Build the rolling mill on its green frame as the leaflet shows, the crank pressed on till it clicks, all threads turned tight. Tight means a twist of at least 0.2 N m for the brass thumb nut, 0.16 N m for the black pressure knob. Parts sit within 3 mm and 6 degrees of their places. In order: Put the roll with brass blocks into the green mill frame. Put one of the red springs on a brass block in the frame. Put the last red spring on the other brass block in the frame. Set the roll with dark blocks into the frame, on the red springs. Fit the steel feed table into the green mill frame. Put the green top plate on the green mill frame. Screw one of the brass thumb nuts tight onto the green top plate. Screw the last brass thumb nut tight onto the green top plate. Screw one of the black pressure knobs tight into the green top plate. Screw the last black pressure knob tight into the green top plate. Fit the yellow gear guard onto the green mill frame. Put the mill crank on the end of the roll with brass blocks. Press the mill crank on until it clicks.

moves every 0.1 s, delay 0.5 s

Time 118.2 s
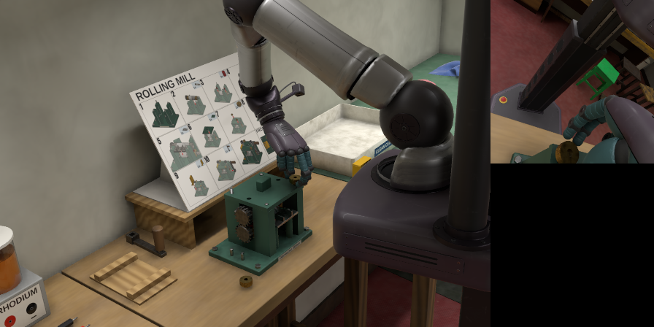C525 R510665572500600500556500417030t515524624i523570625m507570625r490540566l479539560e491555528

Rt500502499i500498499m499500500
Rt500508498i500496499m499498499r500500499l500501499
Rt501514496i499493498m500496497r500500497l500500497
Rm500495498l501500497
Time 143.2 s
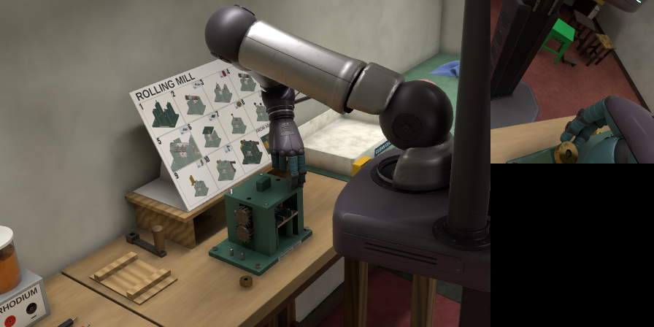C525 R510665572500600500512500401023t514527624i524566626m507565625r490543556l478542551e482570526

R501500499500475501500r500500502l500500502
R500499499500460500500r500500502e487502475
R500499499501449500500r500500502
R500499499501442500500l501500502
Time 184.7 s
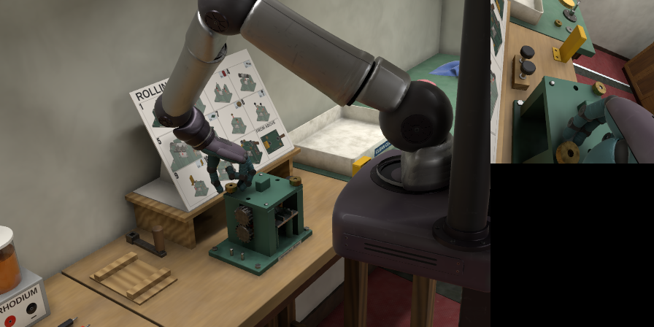C525 R473665566500600500587500549034t515522624i524571625m506572625r490540566l479539559e485548497

R502501497499433500500e482522487
R502500498500431501500
R502499500500429501500
R503498501500429501500
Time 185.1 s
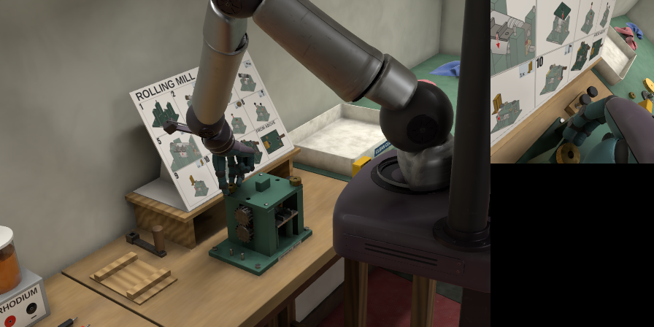C525 R473665566500600500519500598034t515522624i524571625m506572625r490540566l479539560e488542489

R503498501500429501500e496518556
R503499501499428501500
R503499500499428501500
R503499501499428501500e499526546
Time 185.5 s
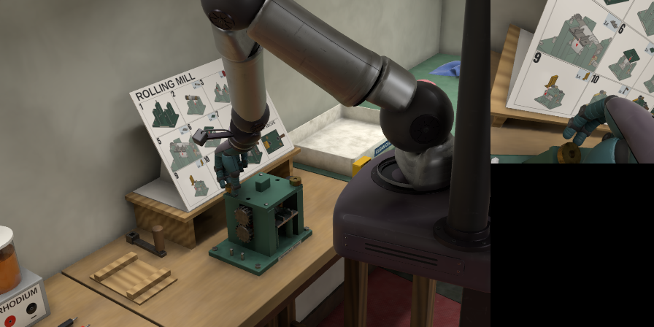C525 R473665566501600500441501581034t515522624i524571625m506572625r490540566l479539560e482550488

R503499501499429501500
R503500501499429500500
R503500501499435500500
R502499501499444500500
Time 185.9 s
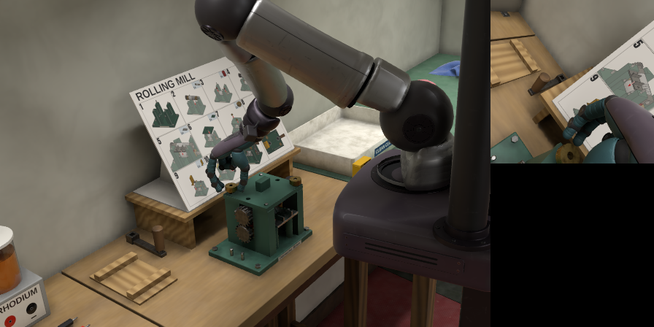C525 R473665566501600501400501508034t515522624i524571625m506572625r490540566l479539560e481556506

R501499500499461500500
R501499500499479500500
hold
hold
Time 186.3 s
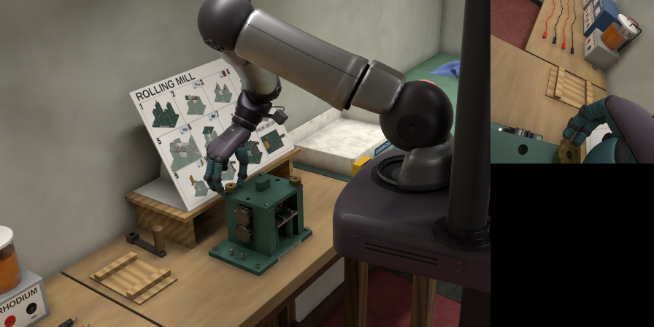C525 R473665566500600501429501430034t515522624i524571625m506572625r490540566l479539560e480564517

hold
Ri500499500m500499500
Rt500504500i500495500m500495500
Rm500495500
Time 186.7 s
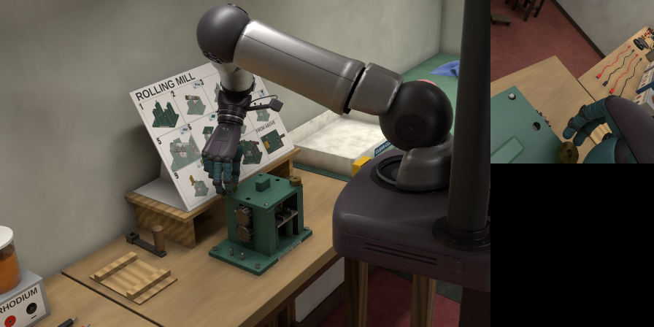C525 R473665566500600500466500406034t515522624i524571625m506572625r490540566l479539560e479568519

Rt500504500i500495500m500495500
Rt500503500i500495500m500495500
Rt500503500i500495500m500495500
Rt500503500i500495500m500495500
Rt500501500i500498499m500499499
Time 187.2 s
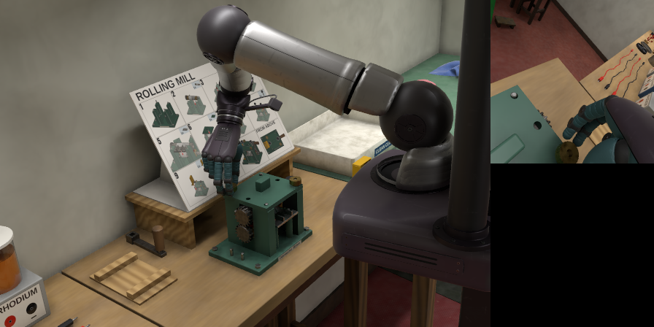C525 R473665566500600500466500406029t515524624i524569625m506569625r490540566l479539560e479568519

Rt500506498i499497498m500497498r500501498l500501499
Rt501512497i499495498m500495497r500500497l501500497
Rt501514496i499493498m500494497l501500497
R501499500500509500500m500493498r500500497l501500497
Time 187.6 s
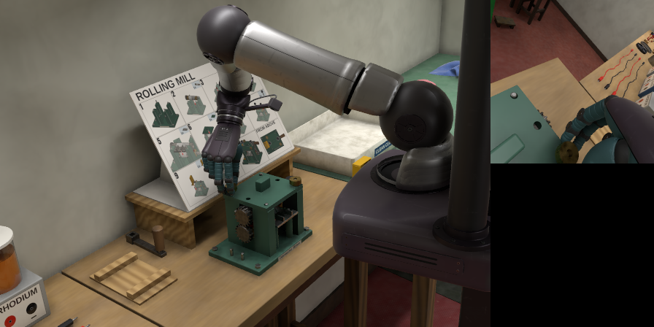C525 R473665566500600500466500406021t515527624i524563626m506563626r490540566l479539560e479568519

R501499500500523500500i499492498r500500497l501500497
R502500500500541500500r500500497e502489494
R502500499500556500500i498493498r500500497l500500498
R501500499500565500500
R501499499500570500500t502513497m499493497r499500497l500501498
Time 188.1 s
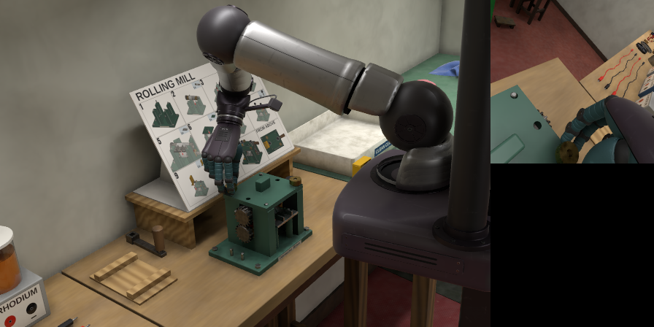C525 R473665566500600500464500407019t515529624i524563625m506563625r491540563l479539557e479568519

R501500499500571500500e501475464
R501500499500571500500
R501500499500571500500m500494498r500501499l500501499e500480449
R501500499501571500500
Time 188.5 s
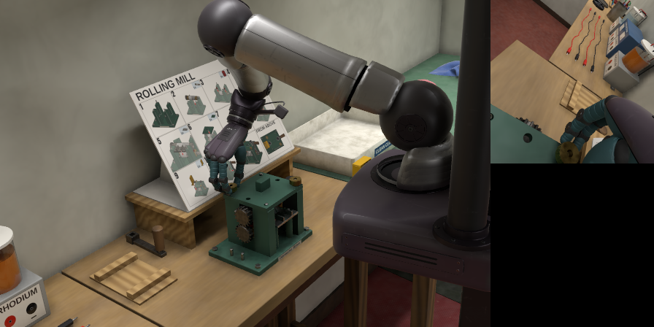C525 R473665566500600500418500443019t514528624i524562625m507563625r491540560l479539554e481562515

R501500499501571500500e504484442
R501500499500571499500t503514497r500501499l500501499
R501500499500571499500
R501500499501570499500
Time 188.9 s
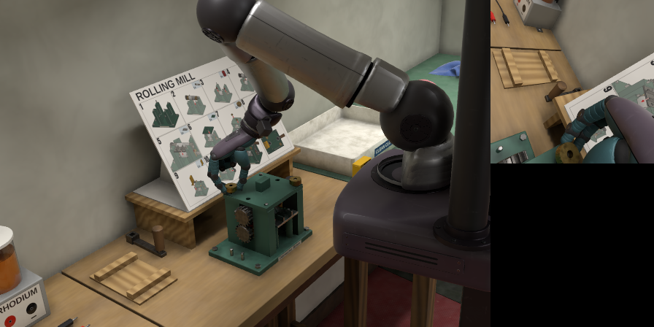C525 R473665566500600499403500525019t514528624i523562625m506562625r490540558l479540552e481554502

R500499499501569499500t503514496r500502499
R500499499501569499500
R499500499500570500500e495506522
R499500499500571500500
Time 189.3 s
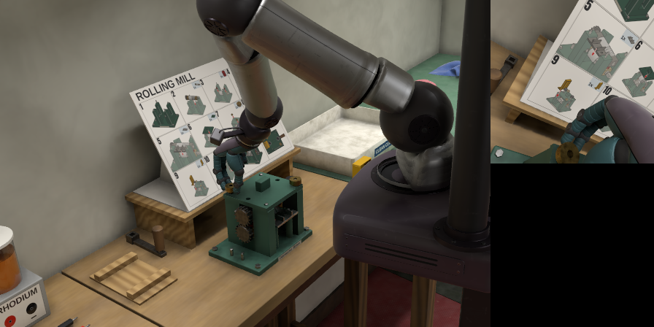C525 R473665566500600499456501590019t514528624i523562625m506562625r490541557l478542551e485546487

R499500500499571500500
R499500500499571500500
R499500500499571500500
R499500501499571500500e491531545
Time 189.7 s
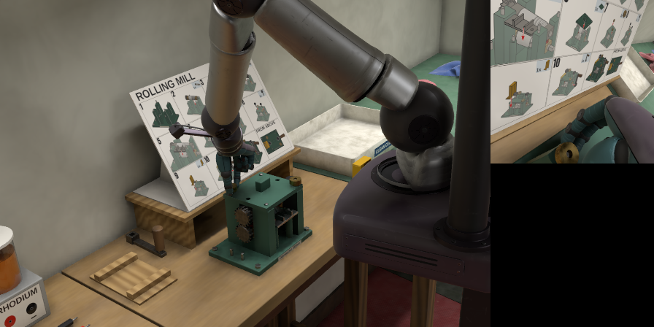C525 R473665566500600501537500593019t515528624i523562625m506562625r490543556l478542551e488543490

R500500501499571500500
R500500501499571501500
R500500501499565501500
R500500501499556501500
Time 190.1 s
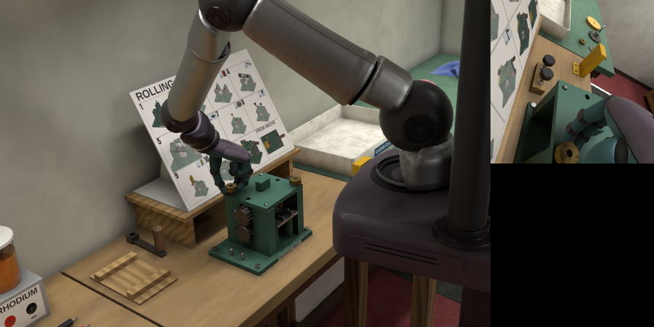C525 R473665566500600501595500532019t516529624i524563625m506562625r490543556l478542551e482552500

R501500501499541500500t501513496i499493498
R501500501500523500500
hold
hold
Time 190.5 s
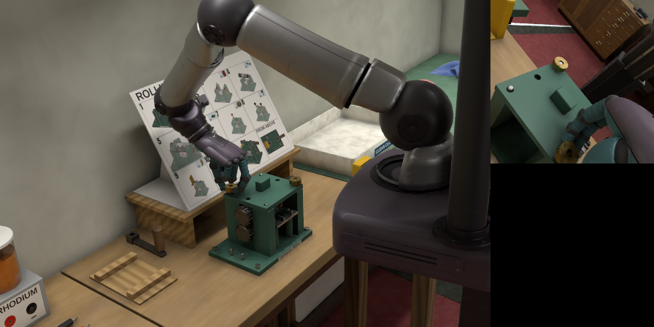C525 R473665566500600501586500450019t516529624i524563625m506562625r490543556l478542551e482560516

hold
Rt501510498i499495499m500495498
Rt500503499i500498499m500498499
Rt500499500i500501500m500501500
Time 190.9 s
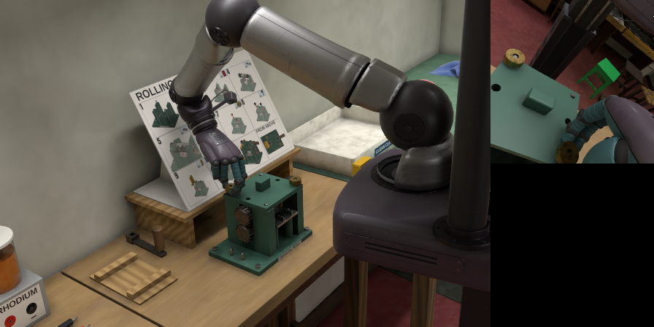C525 R473665566501600500563500422019t515529624i524563625m506563625r490543556l478542551e483562522

Rt500497500i500503500m500503500
Rt500495500i500505500m500505500
Rt500493500i500507500m500508500r500498504l500498504
R501499500t500497500m500506500r500499504l500499503
Ri500503500m500503500r500498507l501498506
R501499500500498500500
R501499499500486500500r499500504l500500503
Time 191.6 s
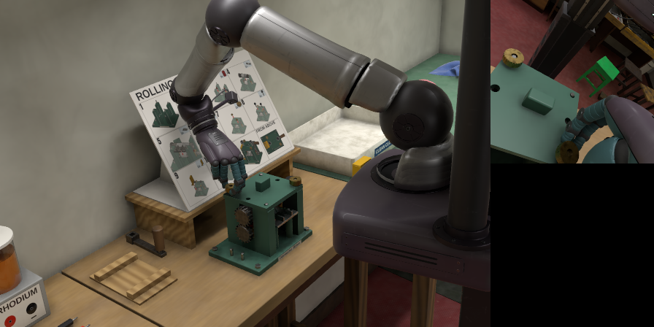C525 R473665566500600500563500422024t515527624i524566625m506565626r490543556l478542551e483562522

R501500499500471500500r500500502l500500502
R501500499500453500500r500500502l500500502
R501499499500440500500
R501499499500433500500r500500501
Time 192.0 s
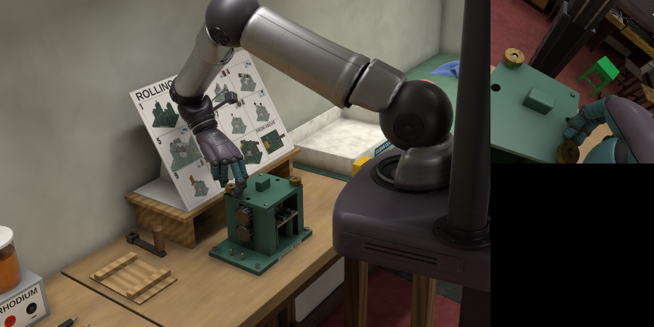C525 R473665566500600500563500422034t515522624i524572625m506572626r490541562l479540556e483562522

R501499499500430500500r500500501
R501499499500429500500e506472458
R501498499501429499500
R501499499501429500500
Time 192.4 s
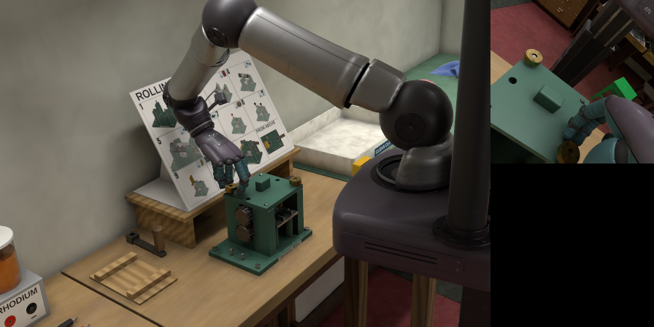C525 R473665566500600500587500451034t515523624i524572625m506572626r490541565l478539559e481560514

R501499500501429500500
R501499500500429500500
R501499499500429500500
R502499499500430500500
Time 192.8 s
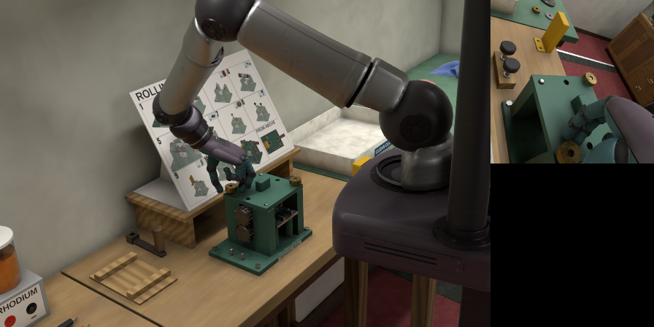C525 R473665566499600499595501532034t515523624i524572625m506572626r490541566l478539559e483551499

R502500498500431501500
R502500498500432501500e481526485
R502500498500433501500
R503499499500432500500e481529524
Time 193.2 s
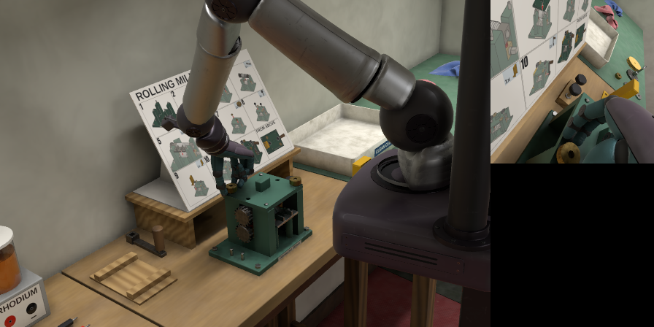C525 R473665566500600500539500592034t515523624i524572625m506572626r490541566l479539559e488543490

R503498500500431501500
R503499501499430501500e493521555
R503499501499430501500
R503499501499429501500
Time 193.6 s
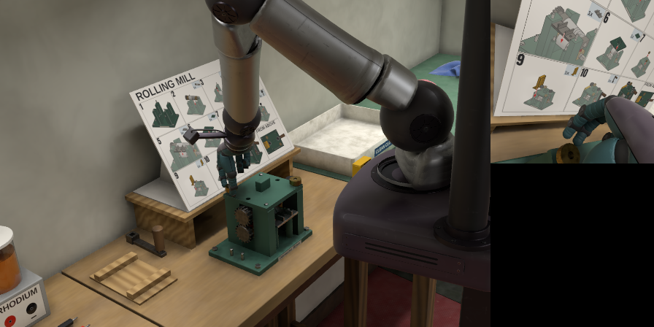C525 R473665566500600500458500591034t515523624i524572625m506572626r490541566l479539559e483549485

R503499501499429501500e500525546
R503499501499429501500
R503499501499430500500
R502499501499437500500
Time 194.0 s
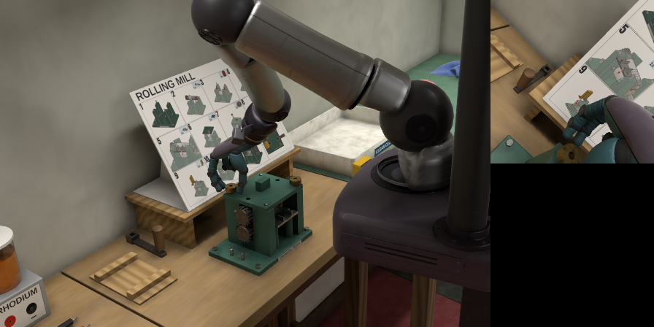C525 R473665566501600501405501530034t515523624i524572625m506572626r490541566l479539559e480556501

R502499501499448500500
R502500501499466500500
R501499500499483500500
R501500500499494500500
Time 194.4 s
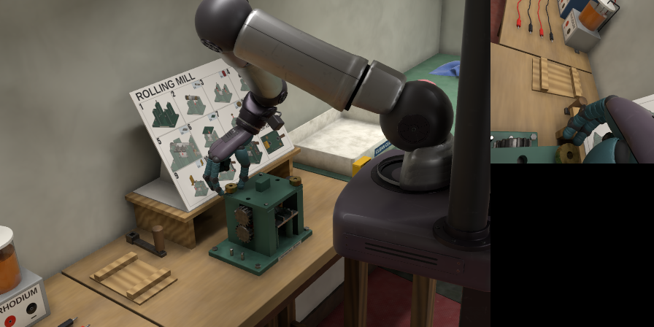C525 R473665566500600501415501448034t515523624i524572625m506572626r490541566l479539559e479564514

R501499500
hold
Rt500502501i500496500m500496500
Rt500504501i500495500m500495500
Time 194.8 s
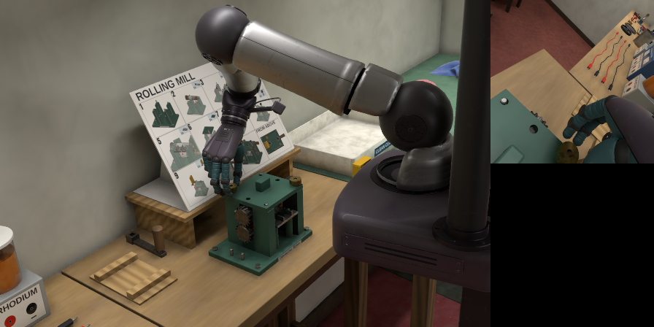C525 R473665566500600500457500410034t515523624i524572625m506572626r490541566l479539559e479569518

Rt500504500i500495500m500494500
Rt500506500i500495500m500494500
Rt500505500i500495500m500494500
Rt500505500i500495500m500494500
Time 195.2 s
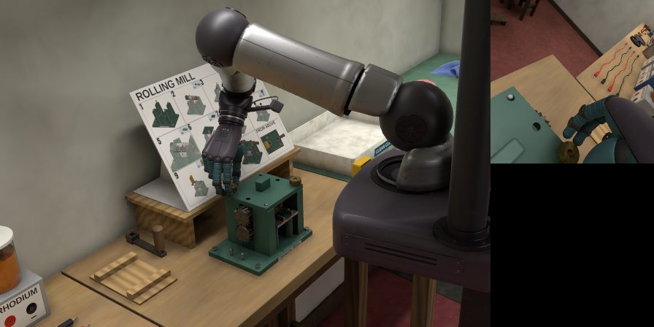C525 R473665566500600500460500408034t515523624i524572625m506572626r490541566l479539559e479569518

Rt500502499i499499499m500498499
Rt500508498i499497499m500496498r500500499l500500499
Rt501514496i499494498m500494497r500500497l501500497
Rt501515496i499493498m500493497
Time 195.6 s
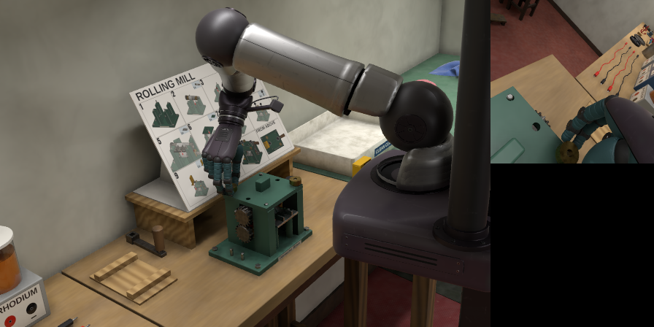C525 R473665566500600500460500408022t515528625i524565626m506565626r490541566l479539559e479569518

R501500500500501500500t501515496i499492498m500492497r500500497
R501500500500511500500r500500497l501500498e499500498
R501499500500526500500l500500498
R501499500500544500500m499492497r500500497l500500498
R501500500501558500500r500500497l500500498
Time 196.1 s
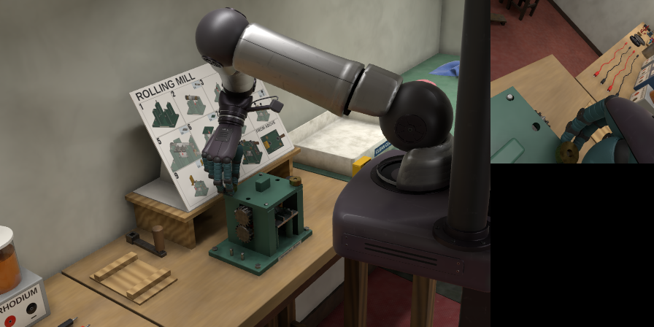C525 R473665566500600500460500408019t515530624i524564625m506563626r490540564l479539557e479569518

R501500499500566500500
R501500499500569500500r500501497l500501498e501476468
R501500499500570500500
R501500499501570500500
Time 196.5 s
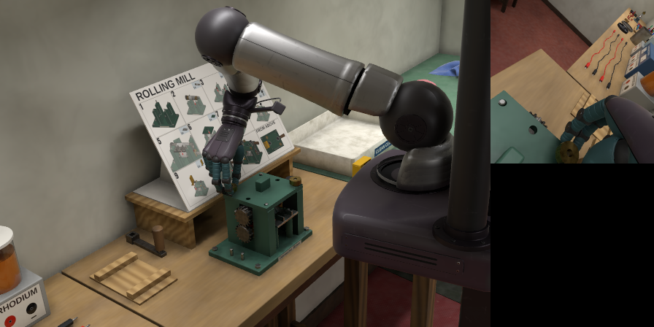C525 R473665566500600500438500422018t515530624i524564625m507563626r490540561l479539555e479567517

R501499499501570500500m500494498r499501499l500501499e500481445
R501500499501570500500
R501500499500569500500e505484445
R500500499500569500500t503515495r500502499l500501499
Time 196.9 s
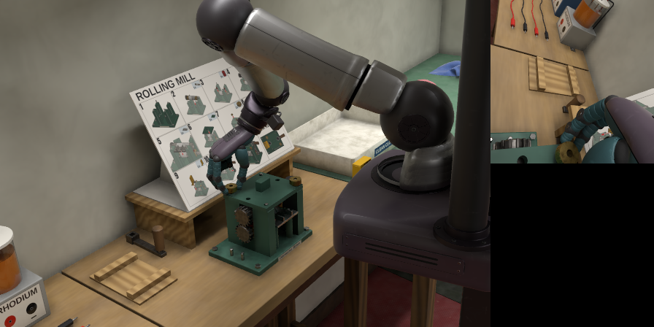C525 R473665566500600499400500492018t515529625i524563625m506562625r491541557l479540552e480559508

R500500499501568500500
R500500500501567499500
R499499500501567499500
R499499500500568499500
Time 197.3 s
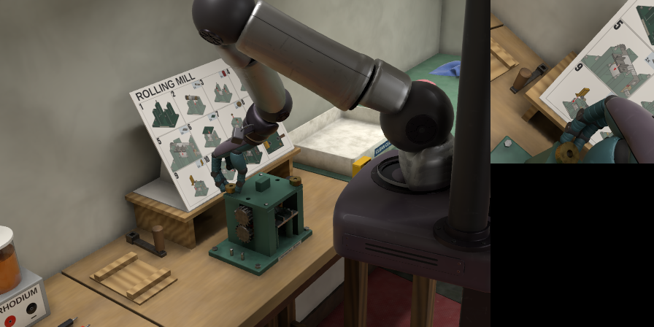C525 R473665566500600499428500569018t514529625i524563625m506562625r490542556l478541551e481552490

R499499500500569499500
R499500500499570500500e488518528
R499500500499570500500
R499500500499570500500t504516496
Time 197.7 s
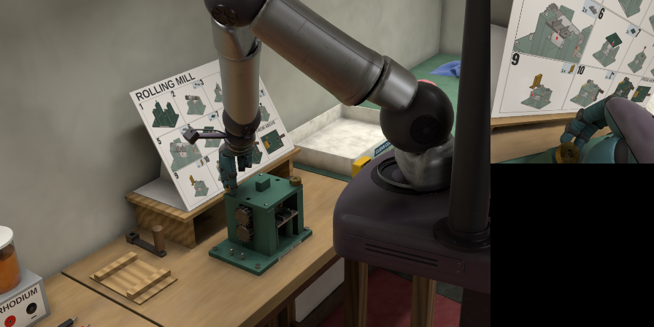C525 R473665566499600500501500600018t514529624i524563625m506562625r490543556l478542550e488543488

R499500501499570500500
R499500501499570500500e492531545
R499500502499570501500
R500500502499570501500
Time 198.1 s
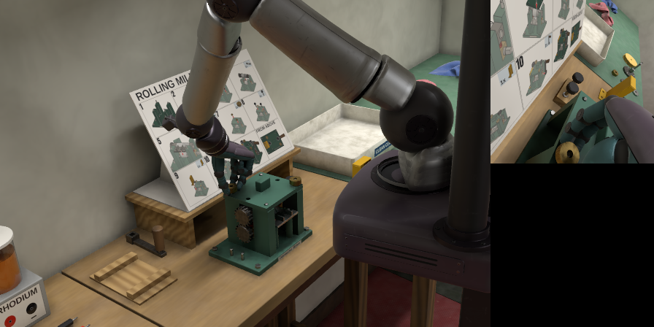C525 R473665566500600501576500565018t514529624i524563625m506562625r490543556l478542550e485547496

R500500502499564501500
R500500502499555500500
R500500502499538500500
R501499502500521500500
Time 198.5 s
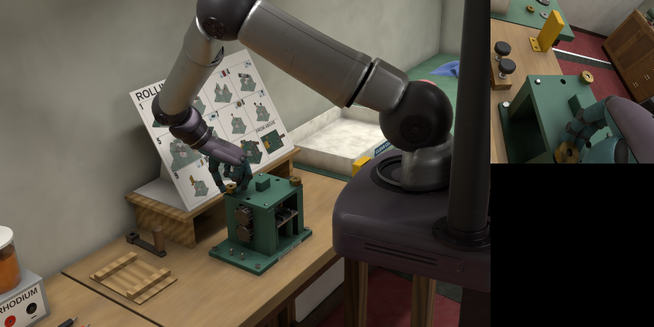C525 R473665566500600501599500486018t516530624i525564625m506562626r490543556l478542550e481557510

Rt501514496i498491497
hold
hold
Rt501510497i498494498m500495498
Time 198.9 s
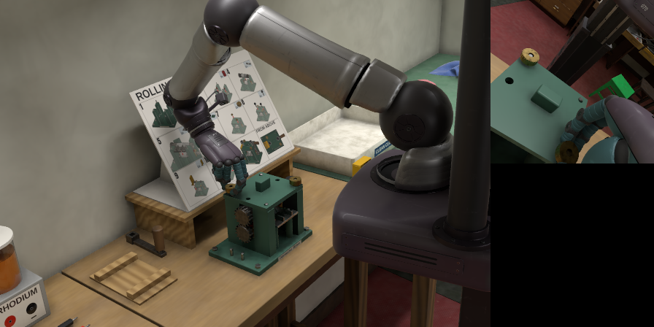C525 R473665566501600500568499427018t516530624i525564626m506562626r490543556l478542550e484562522

Rt500503499i500498499m500498499
Rt500499500i500501500m500501500
Rt500497500i500503500m500503500
Rt500495500i500505500m500506500
R501500500t500492500i499507500m500509499r500499502l500499501
Rt500495500i499505500m501508499r500498506l500499504
Ri499502500m501503500r500498504l501498507
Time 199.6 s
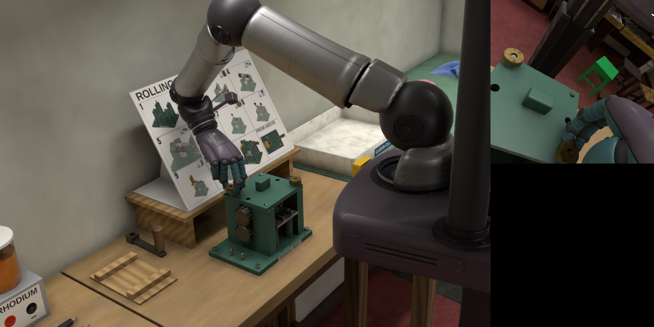C525 R473665566500600500563500422019t515530624i525565625m506563626r490543556l478542550e484562523

R501500499500497500500r500498506
R501499499500485500500i500499500m500498500r500499505l500500502
R501499499500469500500r500499505l500500502
R501499499500452501500r500500502
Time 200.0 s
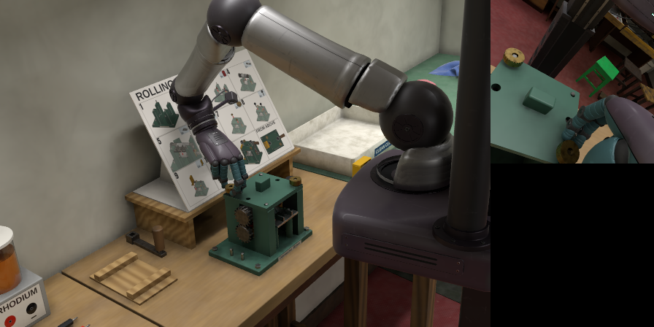C525 R473665566500600500563500422032t515523624i524571625m506571625r490543557l478542551e484562523

R501500499500440500500r500500501
R501499499500434500500
R501499499500431499500l500499501
R501499500500431500500e506472460
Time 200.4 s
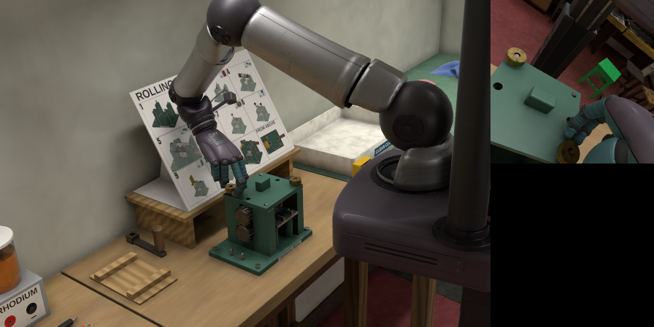C525 R473665566500600500570500428034t515522624i524572625m507572625r490540564l478540557e483561520

R501499500501430500500
R501499500501430500500l501500500
R501499499501430500500
R501499499500431500500
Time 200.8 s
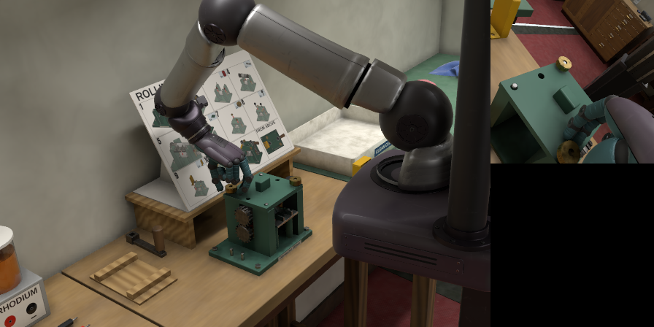C525 R473666566500600500600500490034t515522624i524571625m506571625r490540566l478540559e481556507

R501499499500431500500
R502500499500432500500
R502501498500433500500
R503500498500433500500e482523484
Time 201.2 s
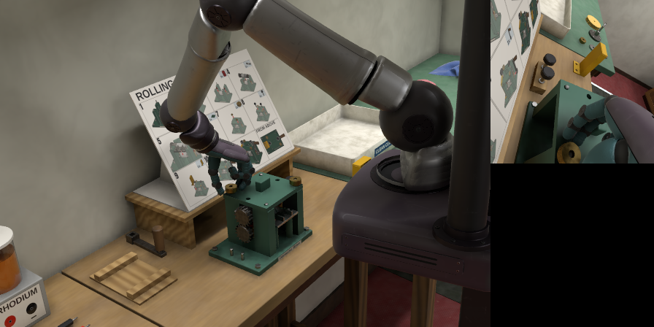C525 R473665566500600500574500568034t515522624i524571625m506571625r490540566l479539559e486546495

R502499498500432501500
R502498500500431501500
R503499501500431501500e489522544
R503499501499431501500
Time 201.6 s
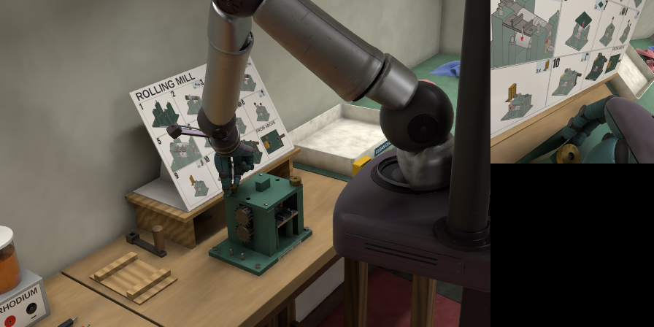C525 R473665567501600500500500600034t515522624i524571625m506571625r490540566l479539559e487544487

R503499501499431501500e497522555
R503499501499431501500
R503499501499431501500
R503499501499431501500e499527540
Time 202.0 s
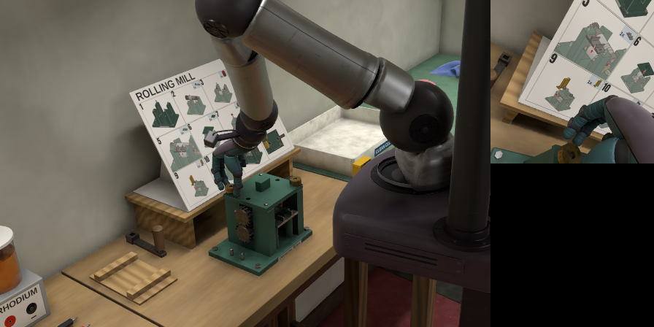C525 R472666566501600500427501568034t515522624i524571625m506571625r490540566l479539559e481551492

R503499501499432500500
R503499502499440500500
R502499501499451500500
R502499501499470500500
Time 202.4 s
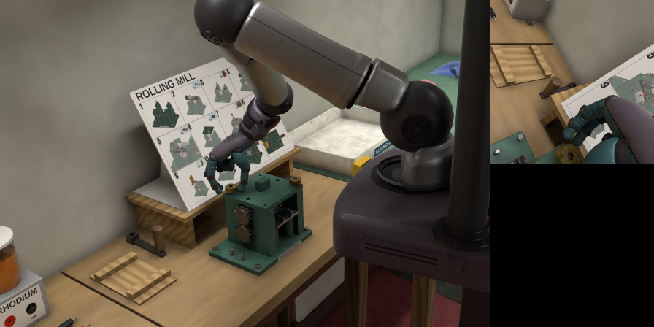C525 R473666566501600501400501492034t515522624i524571625m506571625r490540566l479539559e480558509

R501500500499485500500
hold
hold
hold
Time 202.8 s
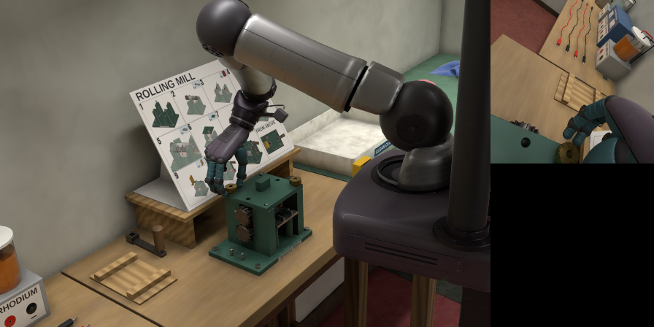C525 R473665566500600501435501424034t515522624i524571625m506571625r490540566l479539559e479566517

R501499500t500504500i500495500m500495500
hold
Rt500504500i500495500m500495500
Rt500504500i500495500m500495500
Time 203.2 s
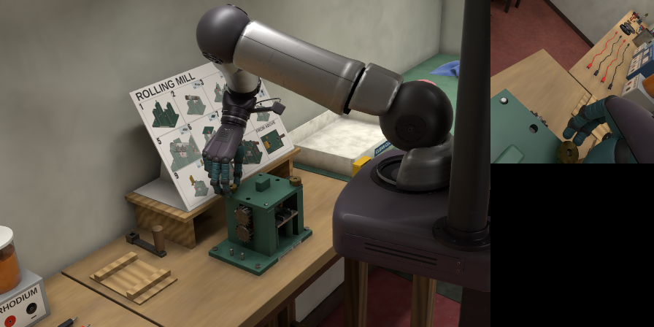C525 R473666566500600500451500413034t515522624i524571625m506571625r490540566l479539559e479568518

Rt500504500i500495500m500495500
Rt500504500i500497500m500495500
Rt500502499m500499499
Rt500507498i499496498m500497498r500500499l500500499
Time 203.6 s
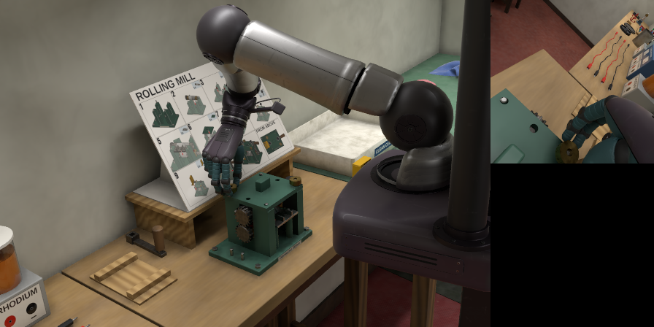C525 R473665566500600500451500413026t515526624i524567625m506567625r490540566l479539559e479568518

Rt501513496i499493497m499495497r500500497l500500497
Rt501514497i499492498m499494498
R501499500500503500500t501513497r500500497
R501499500500514500500m500494498r500500497l501501498
R502499499500529500500l501501498
R502500499500546500500r500500497l501501498e502485488
